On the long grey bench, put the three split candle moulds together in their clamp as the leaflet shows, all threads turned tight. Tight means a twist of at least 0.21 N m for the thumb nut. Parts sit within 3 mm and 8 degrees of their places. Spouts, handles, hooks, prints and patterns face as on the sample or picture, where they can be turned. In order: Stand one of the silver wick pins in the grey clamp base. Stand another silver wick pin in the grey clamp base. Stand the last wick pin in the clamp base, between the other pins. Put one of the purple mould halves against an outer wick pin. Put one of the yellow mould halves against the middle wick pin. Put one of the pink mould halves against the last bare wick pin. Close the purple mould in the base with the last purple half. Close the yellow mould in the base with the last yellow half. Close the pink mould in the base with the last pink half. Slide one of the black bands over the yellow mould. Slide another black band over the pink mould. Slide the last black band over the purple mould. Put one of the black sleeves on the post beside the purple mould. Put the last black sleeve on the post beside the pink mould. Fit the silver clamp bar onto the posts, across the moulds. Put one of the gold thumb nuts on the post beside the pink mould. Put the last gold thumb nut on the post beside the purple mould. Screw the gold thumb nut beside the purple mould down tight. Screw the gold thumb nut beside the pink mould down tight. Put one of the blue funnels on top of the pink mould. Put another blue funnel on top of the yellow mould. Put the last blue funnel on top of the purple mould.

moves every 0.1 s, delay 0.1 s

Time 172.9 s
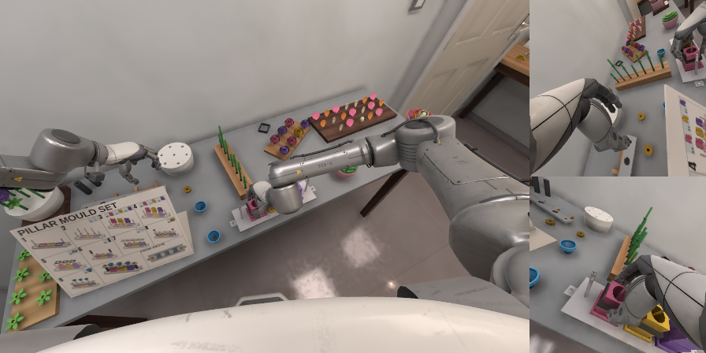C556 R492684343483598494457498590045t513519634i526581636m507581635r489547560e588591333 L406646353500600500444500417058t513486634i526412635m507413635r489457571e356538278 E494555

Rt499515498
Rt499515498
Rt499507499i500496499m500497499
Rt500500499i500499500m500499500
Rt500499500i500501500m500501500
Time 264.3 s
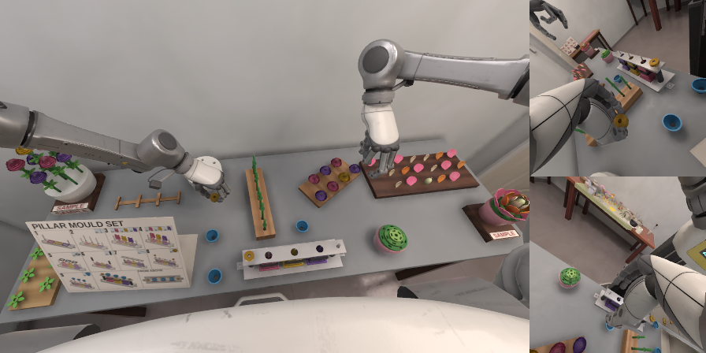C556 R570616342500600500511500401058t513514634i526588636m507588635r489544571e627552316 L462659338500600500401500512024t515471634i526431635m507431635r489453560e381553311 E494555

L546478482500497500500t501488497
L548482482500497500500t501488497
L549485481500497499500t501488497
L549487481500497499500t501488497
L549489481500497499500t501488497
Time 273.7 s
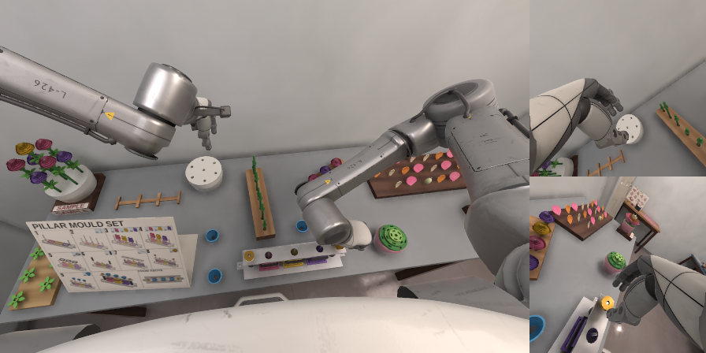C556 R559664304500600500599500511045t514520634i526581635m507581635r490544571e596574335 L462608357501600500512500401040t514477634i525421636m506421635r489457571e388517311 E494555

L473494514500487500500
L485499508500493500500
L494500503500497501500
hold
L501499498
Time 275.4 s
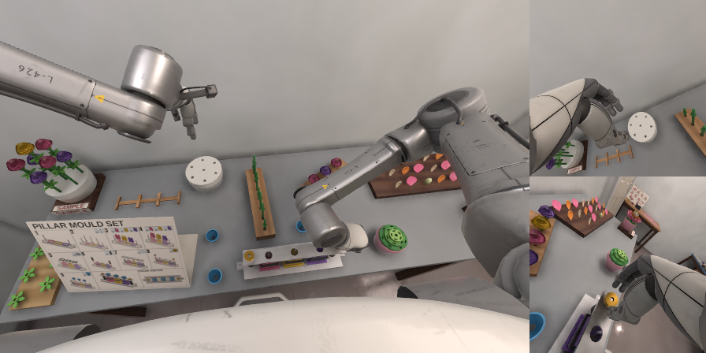C556 R559670304500600500599500510037t514525634i526578635m507578635r490544571e594579335 L452606362500600500528500404040t514477634i525421636m506421635r489457571e385515307 E494555

R501503499t500499500
hold
hold
R499499499t500501500i500498500m500498500
R498499500500499500500t500503500
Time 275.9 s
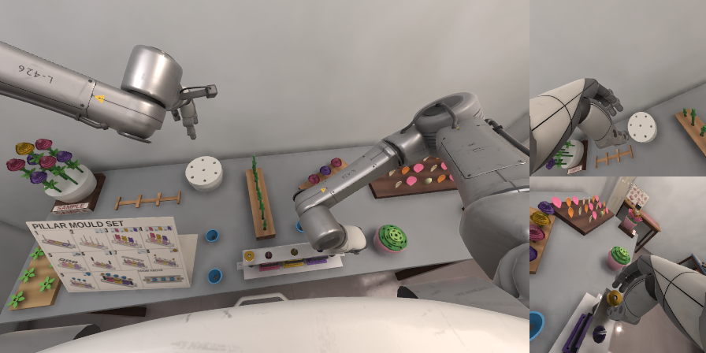C556 R559672304500600500599500510038t514524634i526578635m507578635r490544571e594580334 L452606362500600500528500404040t514477634i525421636m506421635r489457571e385515307 E494555

R499499500500496500500t501508498i499496499m500496499r500500498
R500500499500491500500t500501500i500499500m500499500r500500501
R500500498500483500500t500498500r500500501
R500499498500476500500t499496501m500501501
R500499499500469500500i500501500m500501500
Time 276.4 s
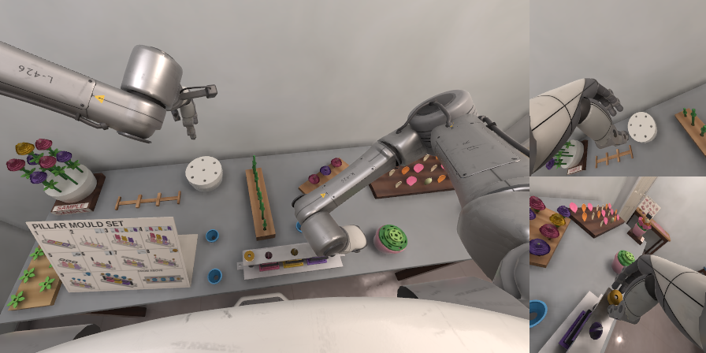C556 R559672304500600500596500529033t515526634i526575635m507575635r490544571e592580335 L452606362500600500528500404040t514477634i525421636m506421635r489457571e385515307 E494555

R500499499500465500500
R500499499500463500500
R500499499500465500500
R500499498500479499500
R500499498500493499500
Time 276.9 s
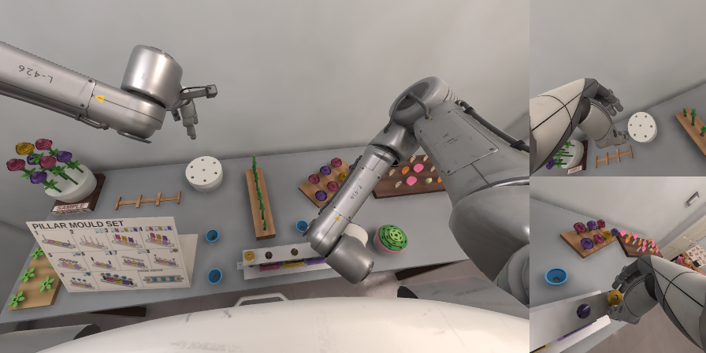C556 R559672304500600500560500580035t514525634i526576635m507576635r490544572e582576340 L452606362500600500528500404040t514477634i525421636m506421635r489457571e385515307 E494555

hold
hold
R501499500t501504500i500497500m500497500
R501499500501502500500t501506500i500495500m500496500
R500499499501504500500m500496500
R500500499500506500500t501505500i500495500m500496500
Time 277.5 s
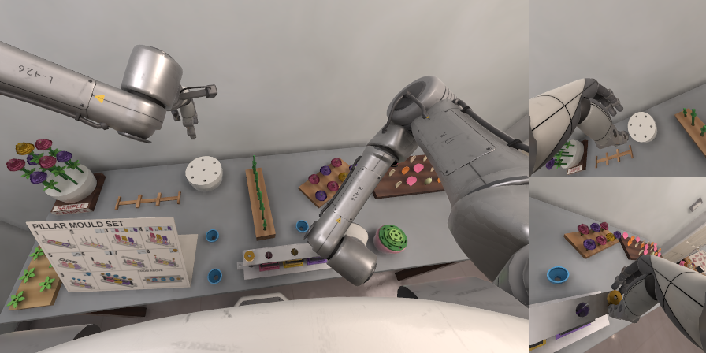C556 R559672304501600500560499580029t515528634i526573635m507573635r490544572e581576340 L452606362500600500528500404040t514477634i525421636m506421635r489457571e385515307 E494555

R501500499500512500500t500499500i500495500m500496500
R500500499500520500500i500495500m500496500
R500500499500533500500i500501500m500495500
R500500499500545501500t500503500i500499500m500499500e525506490
R500500499500550501500t501511498i499496499m500497499r500500498
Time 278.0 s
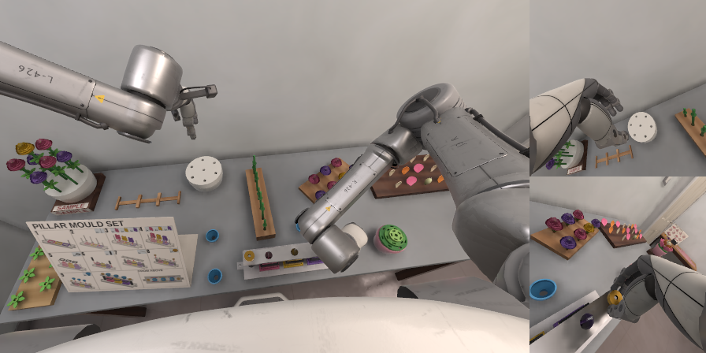C556 R559672304501600500587499549026t515527635i526570636m507569636r490544572e586578338 L452606362500600500528500404040t514477634i525421636m506421635r489457571e385515307 E494555

R500500499500551500500t502518495i499491497m500493496r500500497
R500500499500551500500t502521494i498489497m500489495r500500497
R500500499500550501500t502520494r500500497
R500499499500551501500t501519494i498489497m499488495r500500497
R500499498500551500500t501519494r500500497
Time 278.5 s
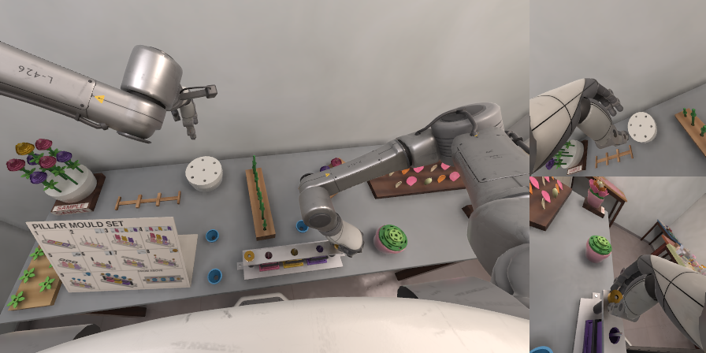C556 R559673304501600500590499457022t515531634i526568636m507570635r490544568e602582330 L452606362500600500528500404040t514477634i525421636m506421635r489457571e385515307 E494555

R500499498501550500500t501519494r500500497
R500499499501551501500t501519495r500500497
R500499499501551501500t501520494m500489496r500501497e534497473
R500499499500550501500t501520494r500501497
R500499499500550501500t501520494
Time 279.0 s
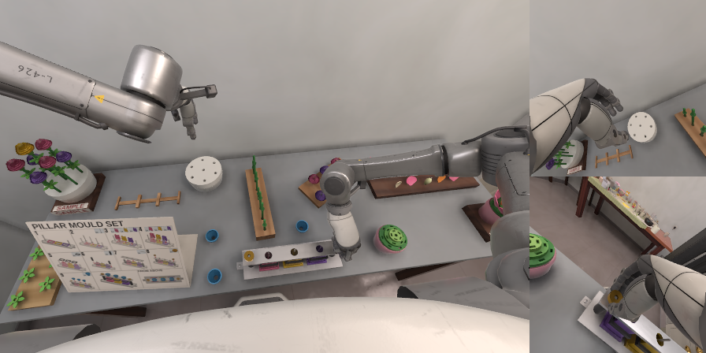C556 R559672304501600500517500401022t515531634i526568636m507570635r490544563e620583316 L452606362500600500528500404040t514477634i525421636m506421635r489457571e384515307 E494555

R500499499501551501500t501520494r499501498
R500500499501551501500t501520494
R500500499501551501500t501519494r499502499
R500499499501551500500t501519494
R500499499501550500500t501519494
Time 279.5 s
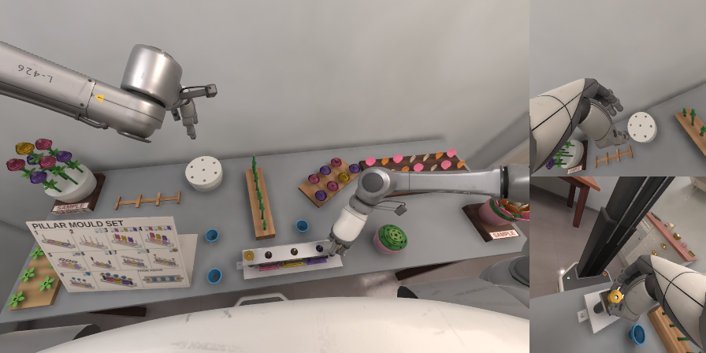C556 R559672305501600499429500430022t515531634i526568636m507570636r489546560e638580297 L452606363500600500528500404040t514477634i525421636m506421635r489457571e384515307 E494555

R500500499502551500500t501519494
R500500499502550500500t501519494e515482475
R500500499502541500500t501519494m499488495
R500500498502531500500t501519494
R500499498501527500500t501519494e505496490
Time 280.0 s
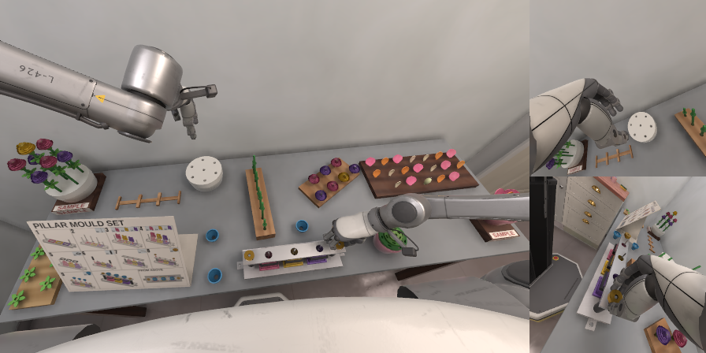C556 R559673305501600499400501508022t515531634i526568636m507570636r488547560e647571283 L452606363500600500528500404040t514477634i525421636m506421635r489457571e385515308 E494555

R499499498500524501500t501518494e507511475 L500500499
R499500498501521500500t501519494
R498500498501518499500t501518495m499489496e505531458
R498499499501517499500t500513497i498492498m500491498e501544442
R499499499501516500500t500516496m500492497e494552432
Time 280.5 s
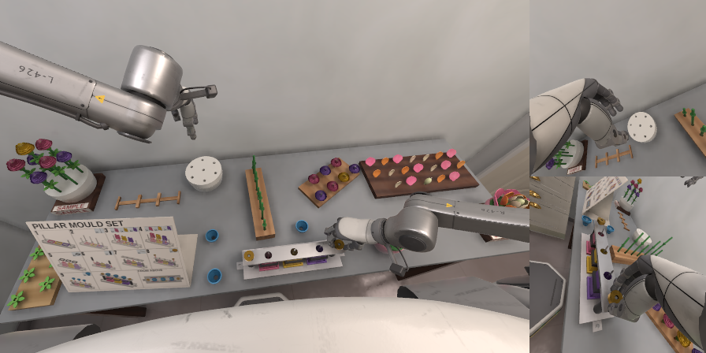C556 R558672304500600499412500547022t515530634i526567635m506569635r488547560e650578269 L452606363500600500528500404040t514477634i525421636m506421635r489457571e384515307 E494555

R499499499501516500500t500518495i499492498m500491497e485555430
R500499499501516499500t501521494i499491497m499490496e479550438
R501500499501510499500t501521494e484530463
Rt500520494i498490496
Rt500519494m500488495
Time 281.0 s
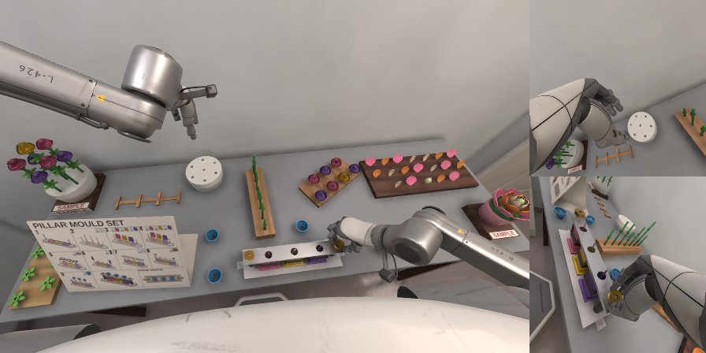C556 R559672305499600500426500567022t515531634i527568636m506570636r488547560e644600238 L452606363500600500528500404040t514477634i525421636m506421635r489457571e385515308 E494555

Rt500518494
Rt500513496i498492498m500492497
Rt500504499i499498499m500498499e498504500
R500499499500498499500t500499500i500501500m499500500e497506499
R499499499500495499500m499500500e498504502
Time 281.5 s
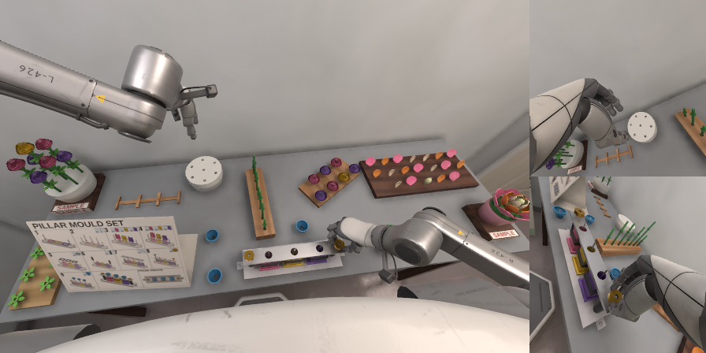C556 R559672305500600500426500567023t515531634i526569636m507571636r488547560e644601237 L452606363500600500528500404040t514477634i525421636m506421635r489457571e385515307 E494555

R499500499500490500500t500499500m499500500e500500508
R499500499500482500500t500499500i499500500e503496515
R499500500500472500500t499496500i500502500m500503500e506491528
R498499500500460500500t499494500i499506499m501506499r500498504
R498499500500451501500t499496500i499506499m501505499r500499505e502493549
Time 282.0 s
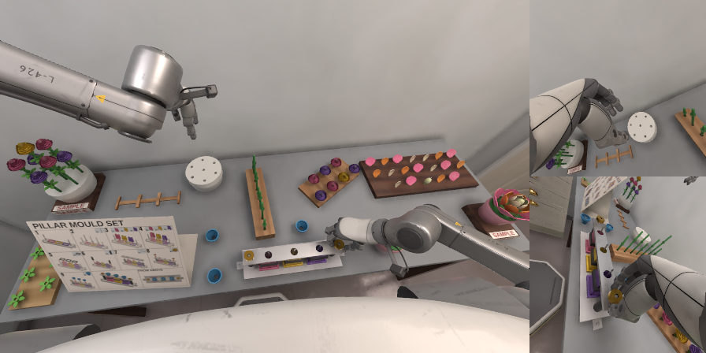C556 R559673305501600500408501539029t515528634i526573636m506574636r488547560e645600242 L452606363500600500528500404040t514477634i525421636m506421635r489457571e385515308 E494555

R499499500500447501500i499504500m501502500r500499506
R498499500499446501500i500501500m500499500r501499506
R497498500499446501500i500499500r501499505
R497498500499446500500i500499500r501498504
R497498500500445500500
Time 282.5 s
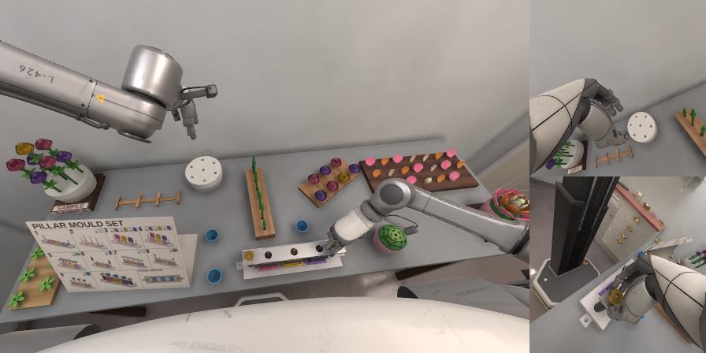C556 R559673305500600500415500448036t514525634i526577635m507577635r489544569e642600266 L452606363500600500528500404040t514477634i525421636m506421635r489457571e385515307 E494555

R498498500500446500500
R498498499499446500500
R498498499499446499500
R498498500499446499500
R497498500499446499500e470490550
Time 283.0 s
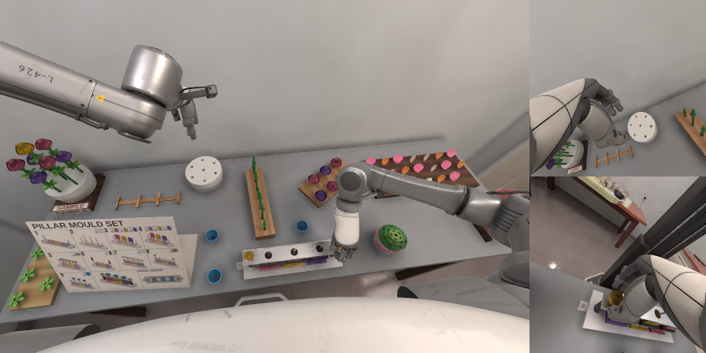C556 R559673304500600501496501400036t514525634i526576635m506576635r490543571e630603291 L452606362500600500528500404040t514477634i525421636m506421635r489457571e385515307 E494555

R497498500500446499500e469477556
R499498500500445499500e466467559
R500498499499445499500e463468554
R500498499499446499500e462472546
R500498499499446499500e459473542
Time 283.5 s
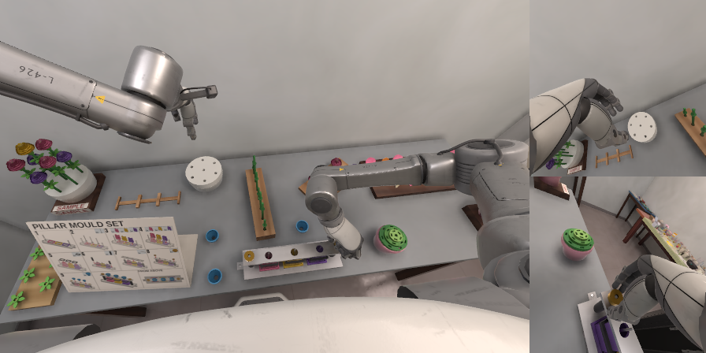C556 R559673304500600501582501442036t514525634i526576635m506576635r490543571e614592317 L452607362500600499528500404040t514477634i525421636m506421635r489457571e385515307 E494555

R501497499499446499500e461477534
R501498500499447499500
R501498499499446499500
R501498499500446498500
R501498499500451498500
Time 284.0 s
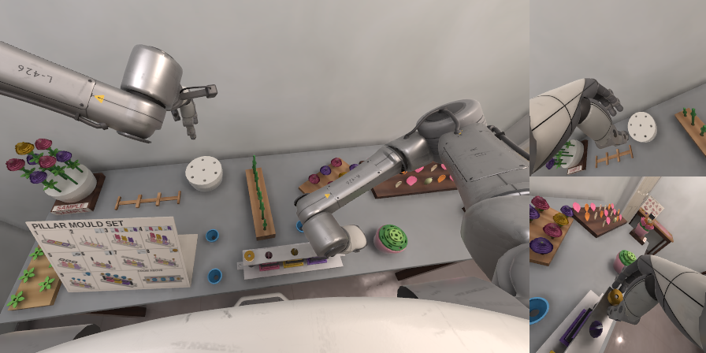C556 R559672304499600500593501536036t514525634i526576635m506576635r490543571e596583332 L452606362500600500528500404040t514477634i525421636m506421635r489457571e385515307 E494555

R501498500500471499500
R501498500500490499500
hold
hold
hold
hold
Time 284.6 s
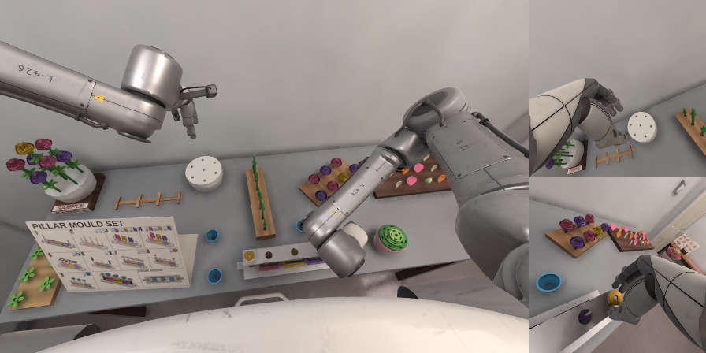C556 R559672304501600500574500567036t514525634i526576635m506576635r490543571e590579336 L452606362500600500528500404040t514477634i525421636m506421635r489457571e385515307 E494555

R501500499t501504500i500497500m500496500
R501500498500501500500t501505500i500495500m500495500
R500500498500503500500m500495500
R500500499500506500500t501504500i500495500m500495500
R500499499500512500500t501504500i500495500m500495500
R500499499501520500500t500499500i500498500m500495500
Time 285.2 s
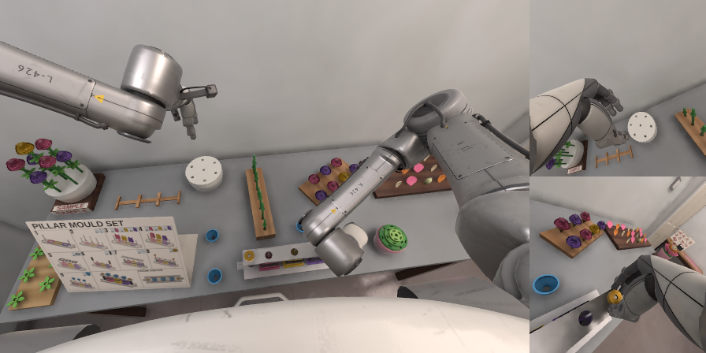C556 R559672304501600500579500561026t515529634i526571635m506570636r490543571e590580336 L452606362500600500528500404040t514477634i525421636m506421635r489457571e385515307 E494555

R501500499501534500500t500504499i499498499m500498499
R500500499500547500500t501512497i499495498m500495497r500501498e521509487
R500500499500553501500t502521494i499492498m500493496r500500497
R500500500501553501500t502521494i499492498m500492497r500500497
R501500500500553500500t502520494i499491498m500491497r500500497
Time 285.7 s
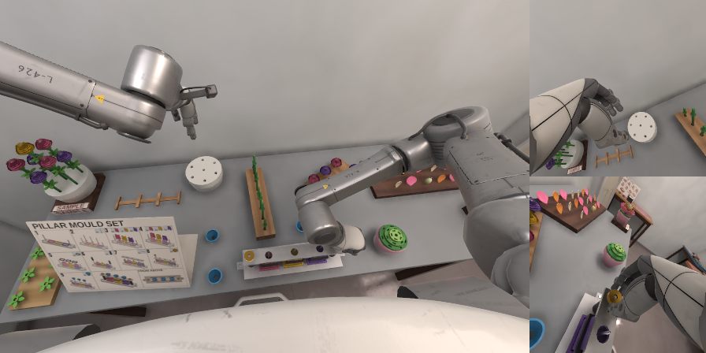C556 R559673304500600500600500490022t515530634i526569635m507568635r490543569e600585330 L452606362500600500528500404040t514477634i525421636m506421635r489457571e385515307 E494555

R501499500500553500500t502520494r500500497
R501499500501554501500t502520494r500500497
R502500500501554501500t502520494i498491497r500500497
R502500500501554501500t502520494r500501497e533497473
R502500500501553500500t502520494r500501497
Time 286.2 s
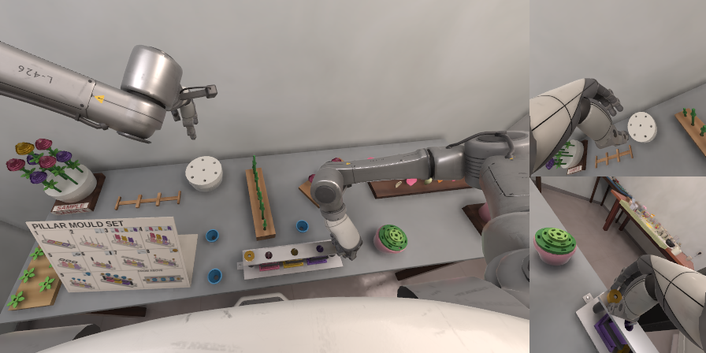C556 R559673304501600500546499411022t515531634i526569635m507568635r490544564e616588318 L452606362500600500528500404040t514477634i525421636m506421635r489457571e385515307 E494555

R502500499500554501500t502520494
R502500499501554501500t502520494r499501498
R502499499501553501500t502520494
R502500498501553501500t501520494r499501499
R502500498501554500500t501520494r500502499
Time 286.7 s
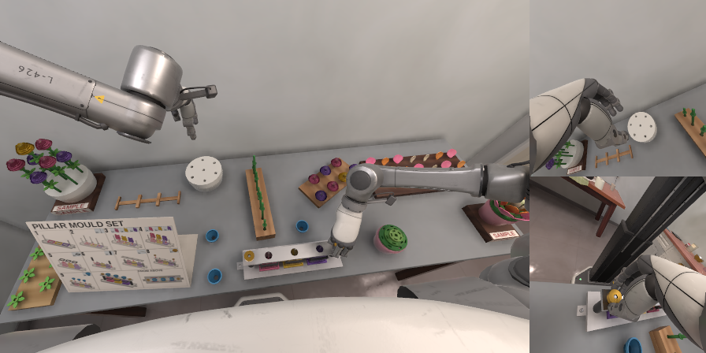C556 R559673304501600499450500413022t515531634i525570635m507568635r489545561e634585300 L452606362500600500528499404040t514477634i525421636m506421635r489457571e385515307 E494555

R501500498501554500500t501520494
R501500497501554500500t501519494
R501500497501553500500t501519494
R501500497501545501500t501519494
R501500497501537500500t501519494i499490497
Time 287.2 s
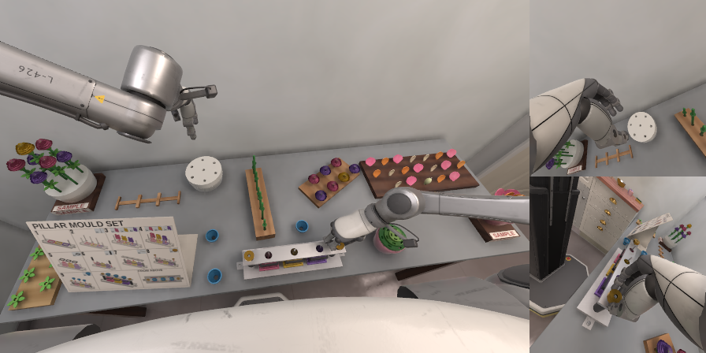C556 R559673305501600499400501493022t515531634i525570635m507568635r489547560e647577280 L452606362500600500528500404040t514477634i525421636m506421635r489457571e385515307 E494555

R500500496501533500500t501519494e506498483
R499499496501529500500t501518494m499490496e506512471
R498499496501525500500t501519494e504521465
R497500497501521500500t501519494e500536451
R497499497501520500500t501519494m500491496e492554430
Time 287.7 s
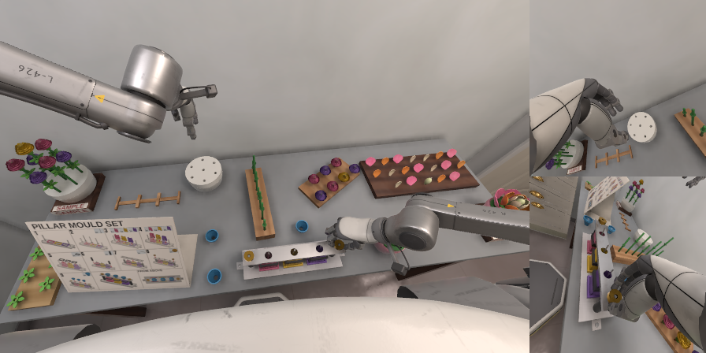C556 R559673304500600499411500546022t515531634i526570635m506568635r489547560e650579267 L452606362500600499528499404040t514477634i525421636m506421635r489457571e384515307 E494555

R498499497501521500500t501520494m500493497e480564419
R500499497501516499500t501520494e479548439
Rt501520494
Rt501518494m500491496
Rt501518494
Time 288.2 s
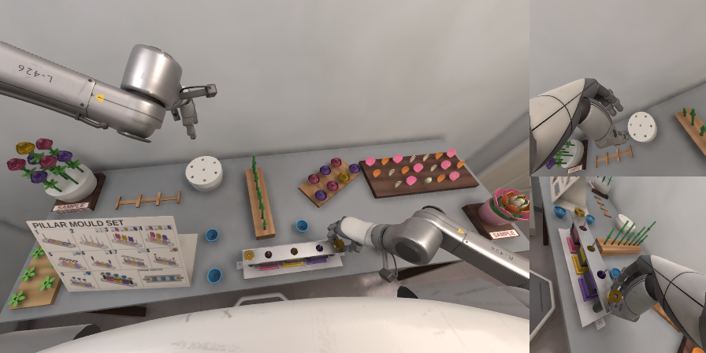C556 R559673305500600500426500567022t515532634i526570635m506569635r489547560e644600238 L452606363500600500528500404040t514477634i525421636m506421635r489457571e385515307 E494555

Rt501517495i499491498m500492497
Rt500508498i499496499m500496499e496505498
Rt500499500i500501500m500500501
R499499498500497500500m500501500e497504500
R499500498500493500500i500501500e499502503
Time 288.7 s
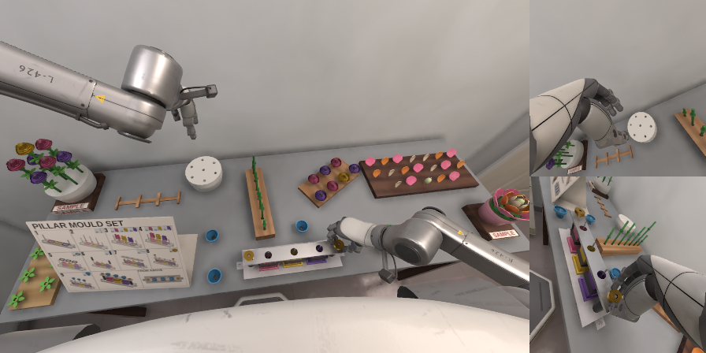C556 R559673305500600500425500566024t515530634i526571635m506570636r489547560e643601237 L452606363500600500528500404040t514477634i525421636m506421635r489457571e385515307 E494555

R499500498500486500500t500499500m500501499e501499510
R499499499500477500500t500498500i500502500m500502500e504494521
R499499499500465500500t499495500i500504500m500504500
R500500500500454500500t499497500e504490547
R500500501500448500500i500502500m500503499
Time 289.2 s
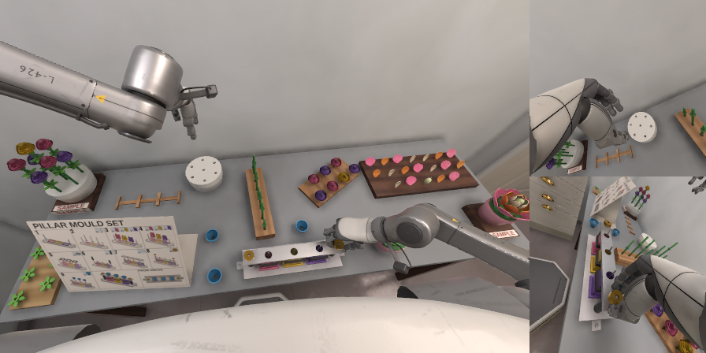C556 R559673305501600500404501528031t515527634i526575635m506574636r489547560e645599245 L452606363500600500528500404040t514477634i525421636m506421635r489457571e385515308 E494555

R499499500499446500500m500502500r500498504
R499498499499445500500r500497507
R499498499499445500500t500499500r500497508
R499499500499446500500r500499506
R499499500499446499500r500500504
